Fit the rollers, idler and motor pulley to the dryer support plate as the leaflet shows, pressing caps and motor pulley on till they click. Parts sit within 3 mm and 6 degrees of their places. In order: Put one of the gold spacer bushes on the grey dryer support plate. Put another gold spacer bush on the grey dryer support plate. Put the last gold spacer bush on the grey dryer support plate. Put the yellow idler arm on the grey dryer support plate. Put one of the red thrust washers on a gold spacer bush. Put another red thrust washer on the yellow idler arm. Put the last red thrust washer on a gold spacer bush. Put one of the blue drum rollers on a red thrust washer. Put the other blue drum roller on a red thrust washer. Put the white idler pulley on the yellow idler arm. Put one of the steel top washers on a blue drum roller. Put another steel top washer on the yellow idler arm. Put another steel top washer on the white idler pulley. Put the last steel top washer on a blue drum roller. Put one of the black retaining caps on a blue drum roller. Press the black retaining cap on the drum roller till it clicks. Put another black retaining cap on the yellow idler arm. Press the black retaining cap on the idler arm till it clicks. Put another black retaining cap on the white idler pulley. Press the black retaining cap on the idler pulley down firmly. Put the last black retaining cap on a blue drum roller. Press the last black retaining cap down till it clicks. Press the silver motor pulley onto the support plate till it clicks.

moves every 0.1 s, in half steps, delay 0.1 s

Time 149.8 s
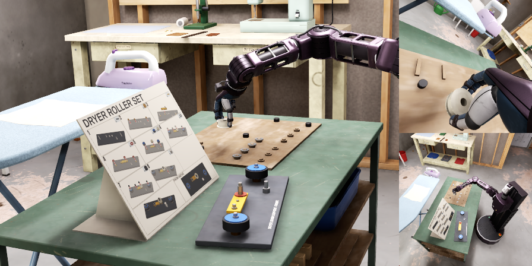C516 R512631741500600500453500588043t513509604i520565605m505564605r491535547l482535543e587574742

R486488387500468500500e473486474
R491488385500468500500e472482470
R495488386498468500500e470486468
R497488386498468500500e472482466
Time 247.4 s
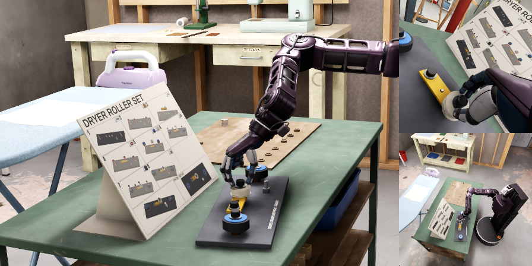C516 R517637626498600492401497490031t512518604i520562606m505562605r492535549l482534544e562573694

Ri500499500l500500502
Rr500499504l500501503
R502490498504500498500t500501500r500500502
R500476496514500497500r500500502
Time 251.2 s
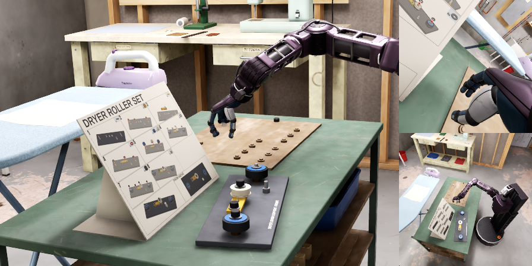C516 R510628702500600500415500553034t513516605i520563606m505563605r492534556l483533550e582569731

R516506611502528500500e538512536
R518508611502528500500e536512532
R520508609502528500500e534510528
R522506609500528500500
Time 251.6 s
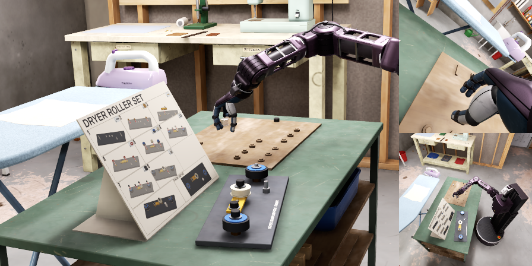C516 R513630726500600500427500569034t513516605i520563606m505563605r492534556l483533550e590571739

R526506610500528500500
R530506608502528500500
R532508608502528500500
R536508606502528500500
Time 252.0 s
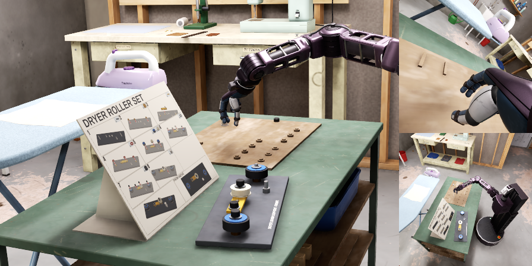C516 R518632749500600500443500582034t513516605i520563606m505563605r492534556l483533550e597574744

R538506604502528500500
R544506603502528500500e519502511
R548508601500528500500e519504511
R552506599500528500500
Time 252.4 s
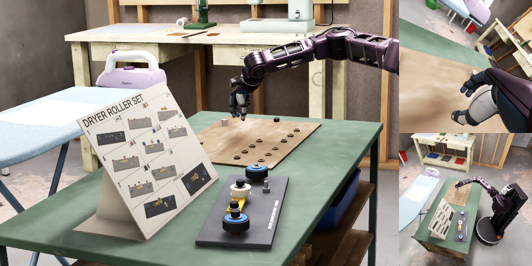C516 R526634771501600500461500592034t513516605i520563606m505563605r492534556l483533550e603576747

R557506597502528500500
R561506594502528500500
R567508590502530500500
R571508586502528500500
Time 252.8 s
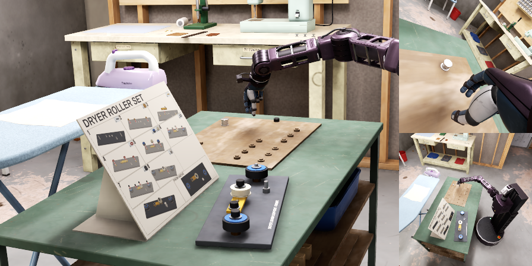C516 R538635792500600500480501598034t513516605i520563606m505563605r492534556l483533550e607578750

R576510580502528500500
R572514568500526500500
R563520554500520500500
R546524537502514500500
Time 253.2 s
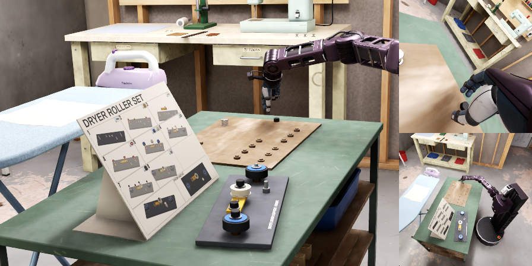C516 R553638809500600499500501600034t513516605i520563606m505563605r492534556l483533550e611580751

R527526520502508500500
R512516507
hold
R500498496
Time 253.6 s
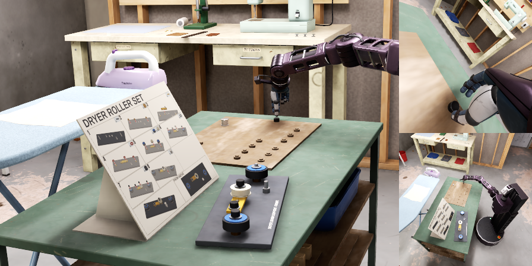C516 R560643815500600500507500600034t513516605i520563606m505563605r492534556l483533550e611582751

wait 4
R500498496
hold
hold
hold
R502512494
R504526494
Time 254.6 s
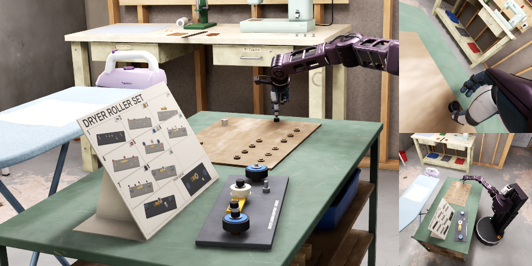C516 R560643815500600500507500600034t513516605i520563606m505563605r492534556l483533550e611582751

R504526496
R502516496
R502506496
R502502498
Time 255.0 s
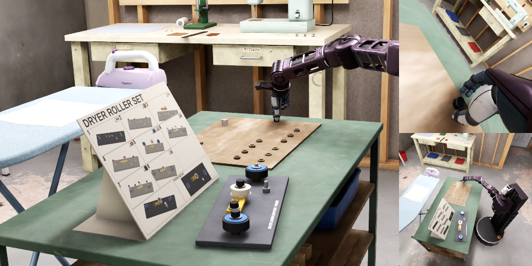C516 R560648814500600500507500600034t513516605i520563606m505563605r492534556l483533550e611583751

hold
hold
hold
R500498496t500507500i500494500m500496501
hold
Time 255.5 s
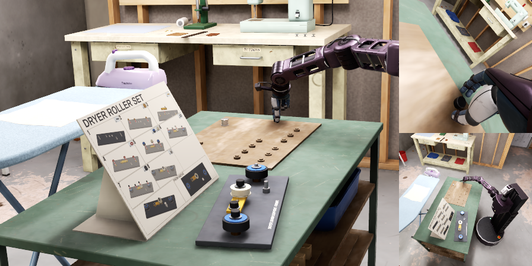C516 R560648815500600500507500600034t513516605i520563606m505563605r492534556l483533550e610583751

R500498496i500494500m500495500
Rt500506500i500494500m500494500
Rt499505500i500494500m500494500
Rt499506500i500494500m500495500
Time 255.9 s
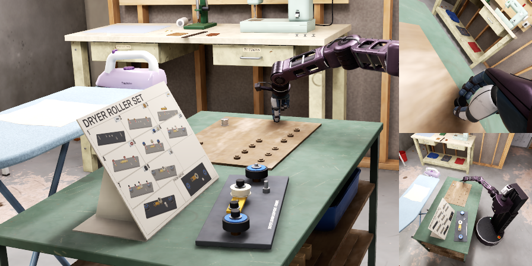C516 R560648814500600500507500600019t513524605i520555606m505556606r492534556l483533550e610583751

Rt500502500i500497500m500494500
Rt500501499i500499499m500494499
Rt501508498i499496499m500498499
Rt501514496i499494498m500498498r500500498l500500498
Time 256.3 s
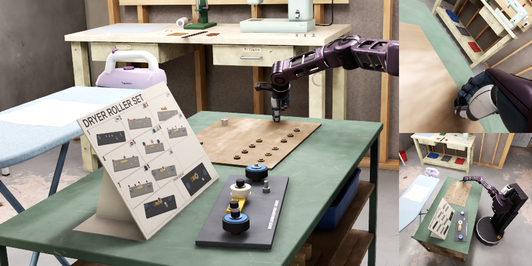C516 R560648814500600500507500600015t512524605i520552606m505552606r492534556l483533550e610583751

hold
Rt501511497m500496498r500500497
R498488496m500495498l501500498
R494468492r500500498
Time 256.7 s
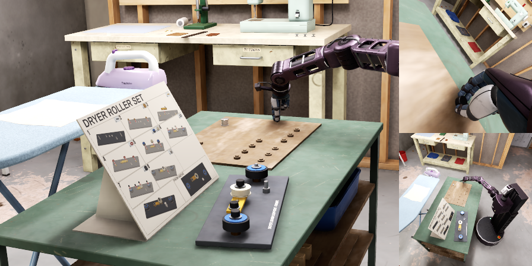C516 R560648814500600500507500600013t512527605i520552606m506553605r492534553l482533548e610583751

R481452481500498500500t502511497m499494498r500500498l501500498
R462446466500492500500i499494498r500500498l500500498
R441454447500484500500t502512496r500500498l500500498
R430468430500478500500t501513496i499493498r500500498l500500498
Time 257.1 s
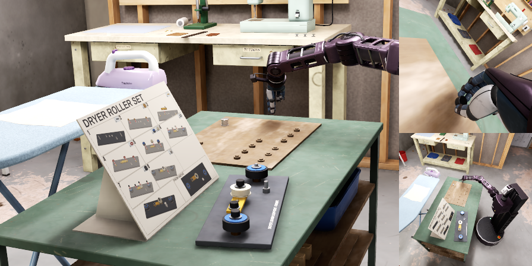C516 R554639810500600500503500600012t513527605i520551605m505553605r492534551l483533546e611581751

R427480418500474500500r500500498
R427486410500472500500t501513496r499501498l500501499
R433488404500474500500m500494498l500501499
R439490402500474500500e477488489
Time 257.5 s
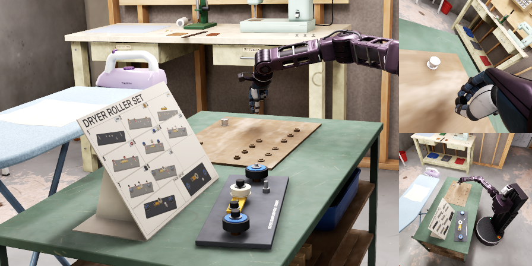C516 R538635793500600500485500599012t512527605i521551606m505553605r492534549l482533544e608579750

R444488401500474500500e477482487
R448488399498474500500
R454488395498474500500m500494497r500501499l500501499
R458490391500474500500
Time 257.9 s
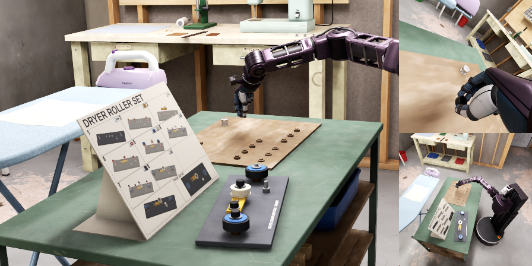C516 R527633772500600500467500594012t512527605i521551606m505553606r491534548l482534544e603576747

R462490392500474500500
R464488392498474500500
R468488390498474500500
R472490390500474500500e469486478
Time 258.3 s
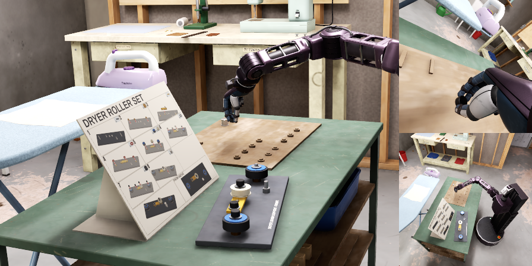C516 R518631750500600500450500586012t512527605i521551606m505553605r492535547l482535543e597575744

R474490388500474500500e465484474
R476488388498474500500e466484472
R478488387498474500500
R482490387500474500500
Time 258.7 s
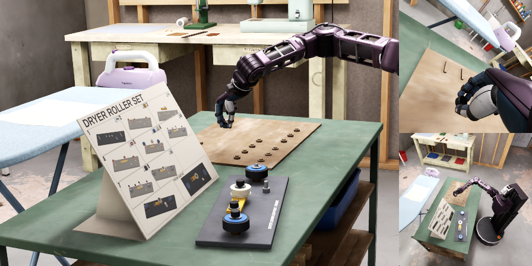C516 R513629726500600500434500575012t512527605i521551606m505553605r492535547l482535543e590572739

R484490387500474500500e462476460
R484488387498472500500e461470454
R487486385500472500500e461478452
R491490385500474500500e463488452
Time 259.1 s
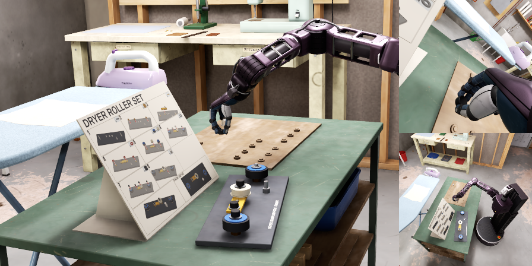C516 R509627703500600500421500561012t512527605i521551606m505553605r492535547l482535543e581567730

R491490385500474500500e463490448
R493490385498474500500e465490446
R494490391498476500500
R496490402500478500500
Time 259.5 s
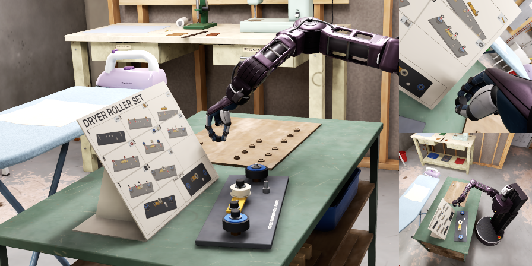C516 R507625679501600500411500545012t512527605i521551606m505553605r492535547l482535543e573565719

R496490422500482502500t502513496i498492498r500501499
R499492442500486502500
R500496464498492500500
R501498484498496500500
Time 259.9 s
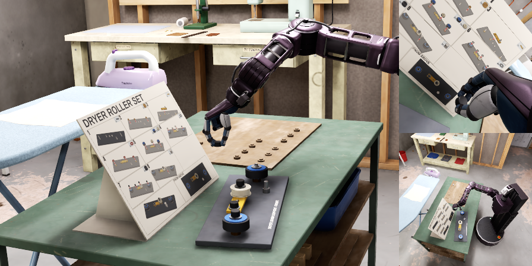C516 R506624665500600501406500535012t512527605i520551606m505553605r492536547l482535543e568564710

hold
hold
R502498498
hold
B496495505
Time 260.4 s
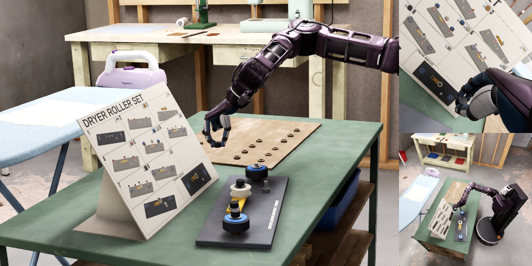C516 R505624663500600500406500533012t512527605i520551606m505553605r492536547l482535543e568565709

B488487515
B480477525
B474468534
R504498502 B468460542
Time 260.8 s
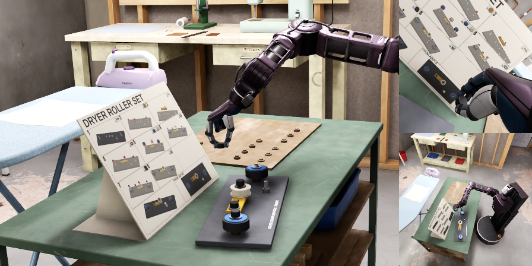C516 R508624662500600500404500529012t512527605i520551606m505553605r492536547l482535543e569565711

B463455548
B461452552
B460450553
B460450553
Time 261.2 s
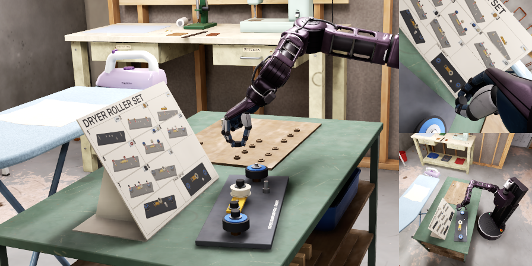C516 R520623662500600500401500516012t512527605i520551606m505553605r492536547l482535543e573565718

B462454550
B466458545
B471465538
B478473529
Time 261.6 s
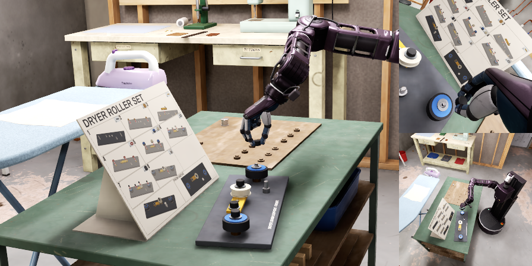C516 R532623663500600500400500501012t512527605i520551606m505553605r492536547l482535543e576565726

B485483519
B493492509
hold
hold
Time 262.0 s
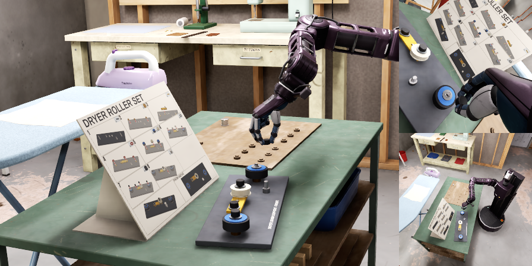C516 R537623664500600499400500494012t512527605i520551606m505553605r492536547l482535543e576565730

hold
hold
hold
Rt501513496i498491496m500495498
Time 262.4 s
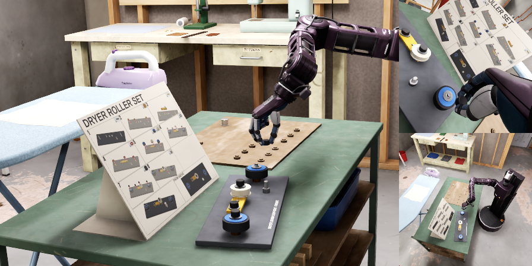C516 R536624664500600500400500494012t512527605i520551606m505553605r492536547l482535543e576565730

hold
hold
R494506496
R485514489
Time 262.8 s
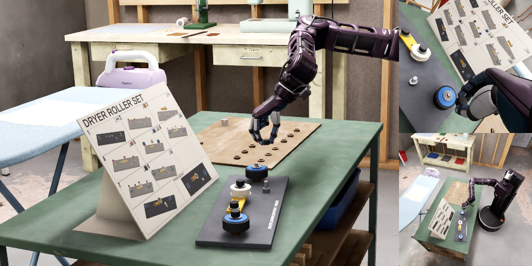C516 R536624664500600500400500494012t511527605i520551605m505553605r492536547l482535543e576565730

R475520485
R473522482
R477520485
R485516489
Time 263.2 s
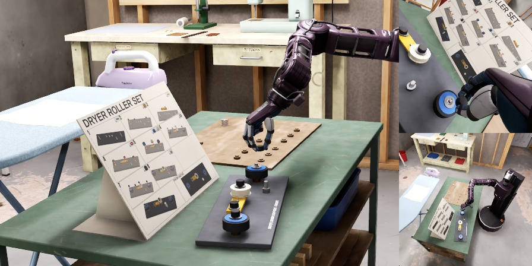C516 R532628661501600500400501494012t511527605i520551605m505553605r492536547l482535543e576568726

R492508494
R498504498
hold
hold
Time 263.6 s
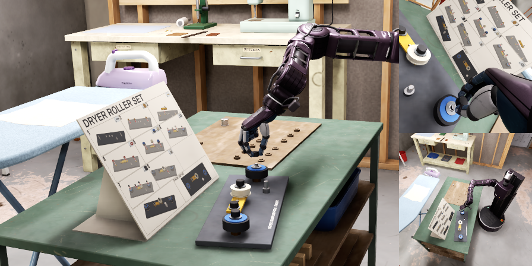C516 R529630660501600500400500494012t511527605i520551605m505553605r492536547l482535543e576570724

hold
hold
R502498500t503513496i499493498
R502498502
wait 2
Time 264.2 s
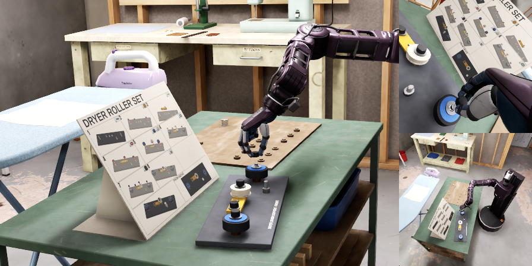C516 R529630660500600500400500494012t512527605i520551605m505553605r492536547l482535543e576570724

hold
R504508498504500502500
R508518498506500504500
R506520498508500504500
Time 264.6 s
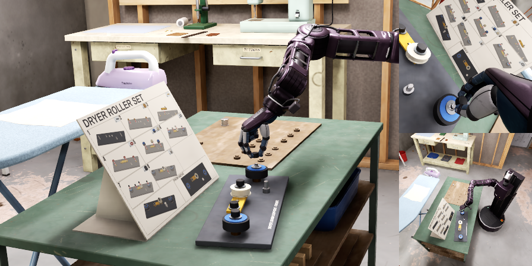C516 R529631660499600501400499494012t512527605i520551605m505553605r492536547l482535543e576570724

R504514498
R504512498504500502500
R504512500
R502512500
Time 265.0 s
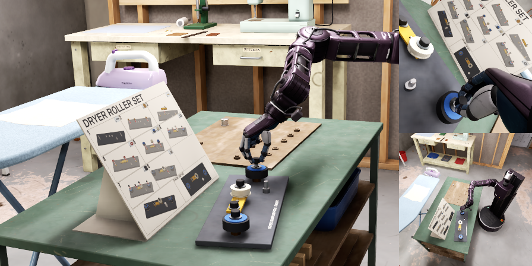C516 R530635660497600505400498494012t512527605i520551605m505553605r492536547l482535543e575572722

R502510500
hold
R502500498
hold
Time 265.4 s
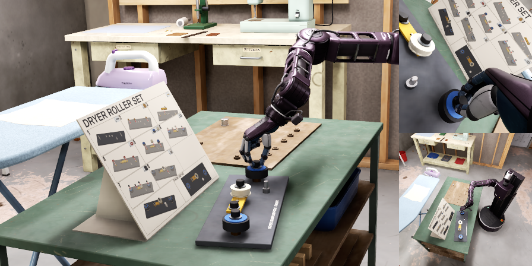C516 R530637660497600505400498494012t512527605i520551605m505553605r492536547l482535543e575573721

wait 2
R502500500t500507498i499496499m500497499
Rt500501500i500499500m500499500
Rt500498500i500502500m500502500
Rt500496500i500504500m500504500
Rt500489500i500511500m500511500r500500501l500500501
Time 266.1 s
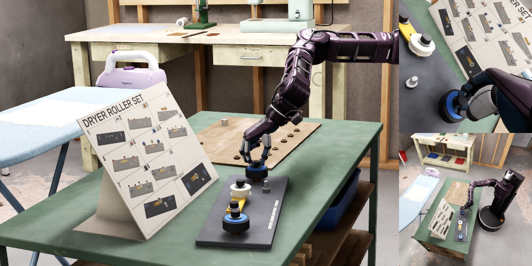C516 R530637660497600505400498494015t512525605i520553606m505554605r492536547l482535543e575573721

Ri500511500m500511500r500498505l501498502
Ri500507500m500505500r500499504l500498504
Rt501498500r500498504l500499503
Rr500499504l500500502
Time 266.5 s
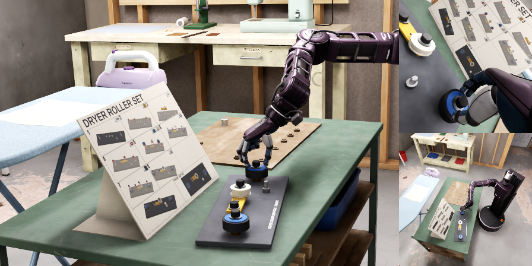C516 R530637660497600505400498494035t512516605i520563606m505564605r492535551l482533546e575573721

Rr500499504l500501503
R502490500498500498500r500501503
R502474500492500496500r500500502l500500502e501482514
R496470500490500495500r500500501
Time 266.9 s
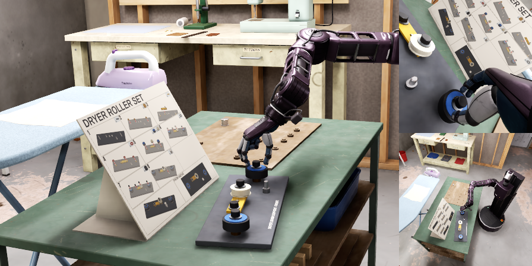C516 R530636660499600503400499494034t513516605i520563606m505563605r492534555l482534549e575573722

R486482501l501499501
R474492501
R468498500
R476502501
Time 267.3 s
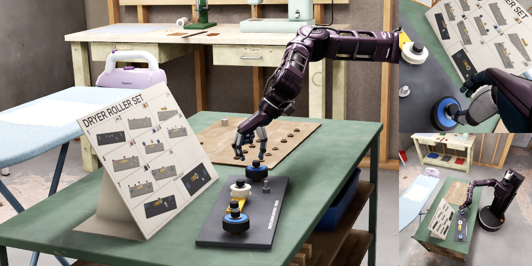C516 R525632660500600500400500494034t513516605i520563606m505563605r492534555l482533550e575571723

R490508501
R498508500
R502508498
R502510498t500500499
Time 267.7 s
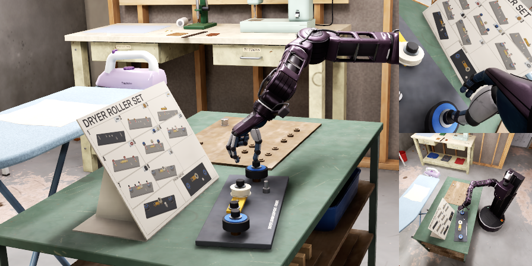C516 R523634660500600500400500494034t513516605i520563606m505563605r492534556l482533550e575573722

R502514500
R502514500
Rt500501500
R502512500
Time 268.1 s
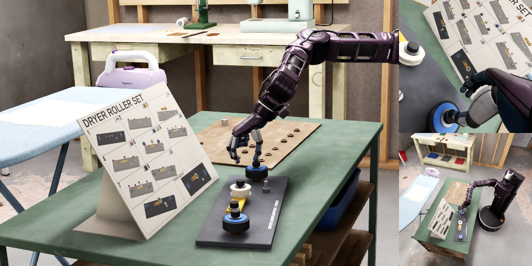C516 R523634660500600500400500494034t512516604i520563606m505563605r492534556l482533550e575573721

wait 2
R500502500t501496501i500504500m500504500
R500490502t501495501
R500476508t500494501
R497462520500502502500t500497500
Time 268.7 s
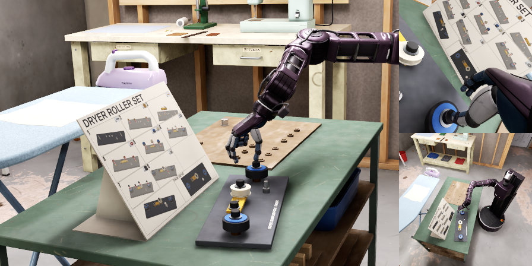C516 R523633661501600500400501494040t513513605i520566606m505566605r492534556l482533550e575573722

R491464546500506502500
R486476569500510500500t500501500e501482552
R479488591500514500500e504486566
R478496603500514500500e506492572
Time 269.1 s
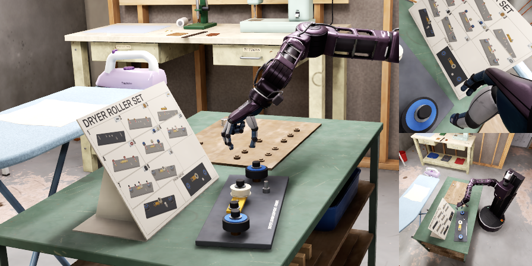C516 R520627672500600500400500499043t513511605i520567606m505566605r492534556l482533550e575570729

R480502609500516500500
R482504607502516500500
R482506607502516500500
R482506607500514500500
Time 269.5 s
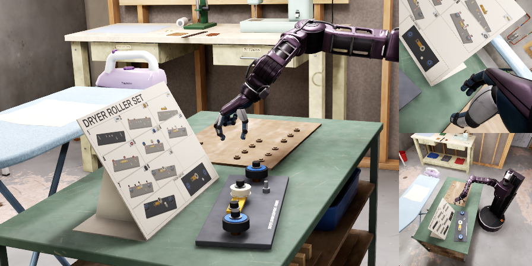C516 R516628694500600500401500511042t513512605i520567606m505566605r492534556l482533550e577569745

R486508609500514500500
R488508609500514500500e523504561
R490506608502514500500
R490506608502516500500
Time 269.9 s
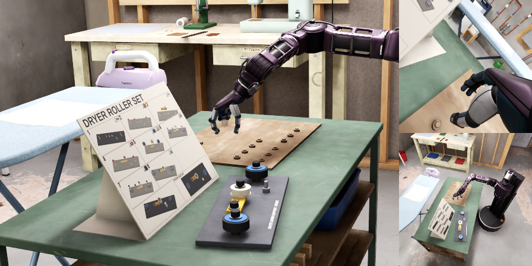C516 R512630714500600500402500519042t513512605i520567606m505566605r492534556l482533550e582571759

R492508608500516500500
R494508608500516500500
R496506610500514500500
R498506608502514500500
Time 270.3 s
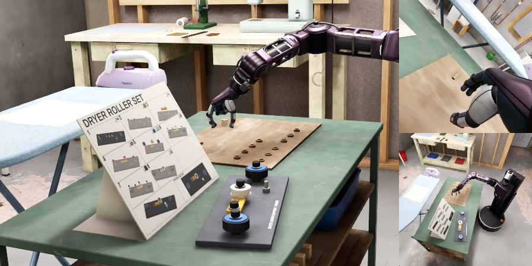C516 R510632740500600500405500532042t513512605i520567606m505566605r492534556l482533550e587574770

R500508608502516500500
R502508608500516500500e526508534
R502506608500514502500e524502529
R504506608500514502500e522506527
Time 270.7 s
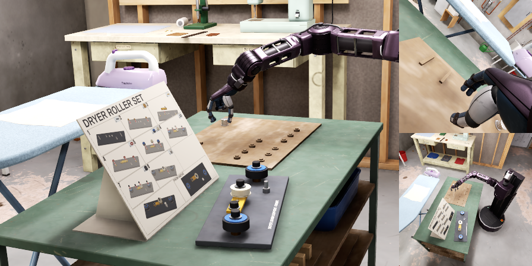C516 R510634763500600499409501542042t513512605i520567606m505566605r492534556l482533550e593576778

R506508607500514500500
R508508609502516500500
R508508607502516500500
R510508605502514500500
